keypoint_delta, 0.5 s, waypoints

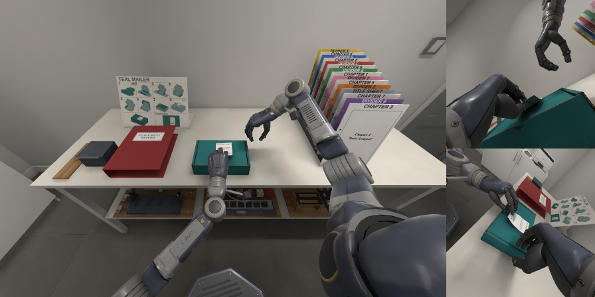R 147 426 502, 0 100 0, -100 0 2, 24, tips 15 27 124, 21 66 126, 4 66 125, -12 67 122, -27 69 109. L 5 469 439, 8 46 88, 3 88 -47, 0, tips 15 -40 124, 22 -52 125, 4 -51 124, -11 -46 120, -27 -49 110. Base. Head -14 44. Camera 1372, 0 70 72, 100 0 0

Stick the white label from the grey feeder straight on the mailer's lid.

R375536519496501502505501501t500500500i500501500m500499500r500500500l500500500 L500500500t500490497i498508496m500505498r500501500l500500500 B500500500 E500500
